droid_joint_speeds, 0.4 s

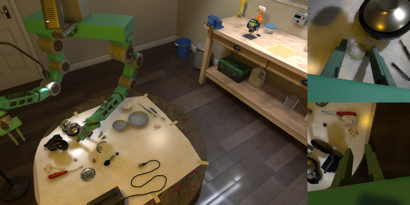R joints 11 -3 44 75 79 -128 164, 537 -207 189, 27 50 -82, 88 -48 0, 26. L joints -18 -45 64 69 66 -98 127, 314 -10 10, -7 -59 -81, -99 11 0, 48. Torso joints 273. Base. Camera 1098 650 1133, -73 -14 -67, -19 98 0

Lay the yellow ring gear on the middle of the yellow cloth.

[0.00, 0.00, 0.00, 0.00, 0.00, 0.00, 0.00, 0.75, -0.01, 0.01, -0.01, -0.01, 0.00, 0.01, -0.02, 0.64, 0.000, 0.000, 0.000, 0.000]
